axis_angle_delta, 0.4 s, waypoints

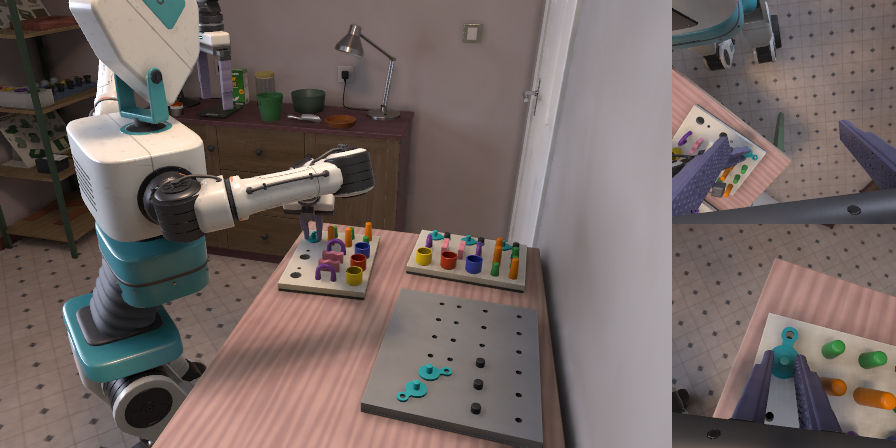R 486 43 845, 29 36 -89, 78 -62 0, 24. L 309 209 1214, 0 0 -100, 0 100 0, 128. Camera -212 -1112 1555, 50 74 -45, 83 -56 0

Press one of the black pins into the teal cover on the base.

right position: 0.0 -0.2 2.3; rotation: -0.28 0.83 -0.48 0.1
left rotation: 0.06 -0.02 1.00 0.1
